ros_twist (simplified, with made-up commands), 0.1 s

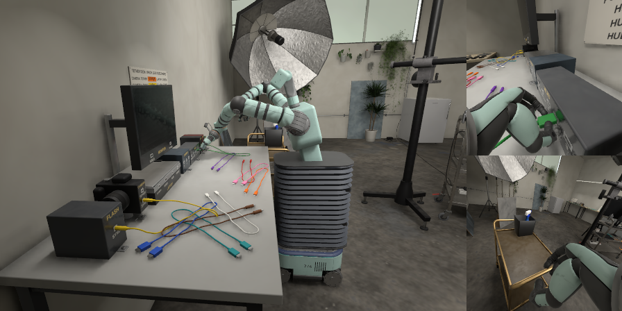R 438 -407 143, 28 -41 -87, -82 -57 0, 14, tips 14 21 91, 14 58 92, 5 36 62. L 660 116 48, 64 2 -77, 5 -100 2, 6, tips 14 -25 92, 15 -49 94, 5 -38 53. Base. Camera 285 1538 423, 12 -96 -27, -99 -11 -2

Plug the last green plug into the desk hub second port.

right_twist: {linear: {x: 0.000, y: 0.000, z: 0.000}, angular: {x: 0.00, y: 0.00, z: 0.00}}
right_gripper: {position: 0.014}
right_thumb: {thumb_x: 0.000, thumb_y: 0.000, thumb_z: 0.000}
right_index: {index_x: 0.000, index_y: 0.000, index_z: 0.000}
right_middle: {middle_x: 0.000, middle_y: 0.000, middle_z: 0.000}
left_twist: {linear: {x: 0.011, y: -0.001, z: 0.000}, angular: {x: 0.00, y: 0.00, z: 0.00}}
left_gripper: {position: 0.000}
left_thumb: {thumb_x: 0.000, thumb_y: 0.000, thumb_z: 0.000}
left_index: {index_x: 0.000, index_y: 0.000, index_z: 0.000}
left_middle: {middle_x: 0.000, middle_y: 0.000, middle_z: 0.000}
cmd_vel: {linear: {x: 0.000, y: 0.000}, angular: {z: 0.00}}
